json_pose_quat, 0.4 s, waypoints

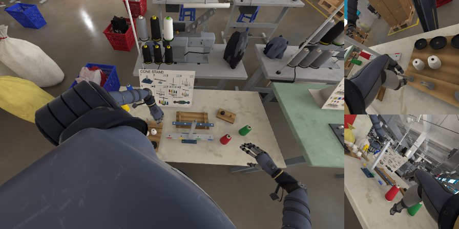R 493 -154 167, 12 59 -80, 20 77 60, 96, tips 15 -12 123, 21 106 124, 4 106 125, -13 107 122, -28 104 102. L 313 411 85, 0 0 -100, 18 98 0, 5, tips 15 -32 124, 15 -62 125, 6 -44 74, -10 -40 66, -22 -39 59. Base. Head 44 60. Camera 98 46 889, 36 35 -87, 70 -72 0
{"right": {"position": [0.493, -0.154, 0.167], "rotation": [0.024, 0.116, 0.942, 0.315], "gripper": 0.096, "thumb": [0.015, -0.012, 0.123], "index": [0.021, 0.106, 0.124], "middle": [0.004, 0.106, 0.125], "ring": [-0.013, 0.107, 0.122], "little": [-0.028, 0.104, 0.102]}, "left": {"position": [0.313, 0.411, 0.085], "rotation": [0.000, -0.088, -0.996, 0.002], "gripper": 0.005, "thumb": [0.015, -0.032, 0.124], "index": [0.015, -0.062, 0.125], "middle": [0.006, -0.044, 0.074], "ring": [-0.010, -0.040, 0.066], "little": [-0.022, -0.039, 0.059]}, "base": [0.000, 0.000, 0.000], "head": [0.769, 1.048]}

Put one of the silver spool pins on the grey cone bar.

{"right": {"position": [0.493, -0.154, 0.168]}, "left": {"gripper": 0.000, "thumb": [0.015, -0.039, 0.124], "index": [0.016, -0.055, 0.125], "middle": [0.006, -0.044, 0.073], "ring": [-0.010, -0.040, 0.065], "little": [-0.021, -0.040, 0.060]}, "head": [0.767, 1.047]}
